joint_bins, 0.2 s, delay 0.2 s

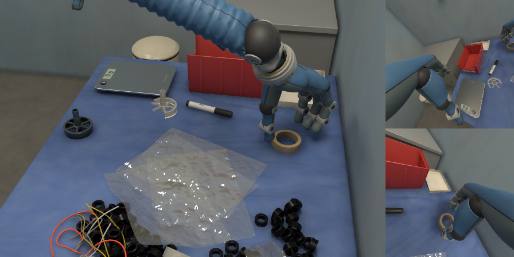R joints 100 5 -46 51 -92 42 114, 913 -569 805, 0 0 -100, 100 0 0, 83, tips 27 20 198, 37 130 199, 7 130 199, -22 131 194. L joints 132 3 53 94 93 53 -92, 706 -73 1026, 0 0 -100, -100 0 0, 154, tips 26 17 196, 37 -167 198, 7 -168 200, -22 -169 194. Torso joints 198. Camera 215 -1179 1490, 45 65 -61, 82 -57 -1

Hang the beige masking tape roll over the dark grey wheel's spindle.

126 129 129 127 129 127 127 132 128 131 128 128 126 128 128 127 128 128 126 128 128 128 128 128 128 128 128 255 128 128 128 128 128 128 128 128 128 128 128 128 128
